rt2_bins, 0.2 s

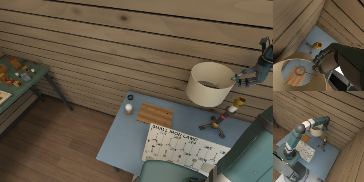R 590 -135 1228, 10 59 -80, -12 -79 -60, 8, tips 15 30 125, 24 53 126, 6 53 125. Base. Camera 12 197 1693, 60 20 -78, 32 -95 0

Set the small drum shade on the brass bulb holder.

0 126 104 140 128 129 120 255 128 128 128 128 128 128 128 128 128 128 128 128
